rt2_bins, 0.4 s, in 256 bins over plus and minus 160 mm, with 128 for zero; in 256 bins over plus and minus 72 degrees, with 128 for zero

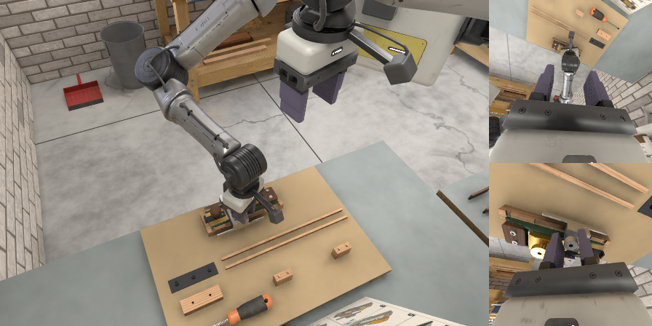R 414 -122 85, 0 0 -100, 100 -8 0, 26. L 439 -1 502, 0 0 -100, 93 -36 0, 52. Base. Camera 807 115 808, -56 -33 -76, -52 86 0

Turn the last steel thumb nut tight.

0 128 128 128 128 128 220 183 128 128 128 128 128 128 114 128 128 128
